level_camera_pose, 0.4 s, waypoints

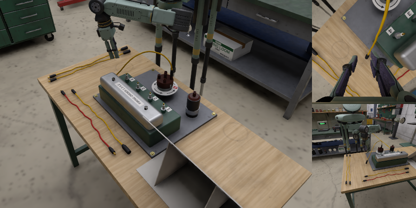R -198 683 1132, 20 98 -1, -7 1 -100, 36. Base. Camera 864, 1 67 74, 100 -1 0
R451671533520598499493501400036 B500500500

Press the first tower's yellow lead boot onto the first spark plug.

R445677530514599496469500405036 B500501500
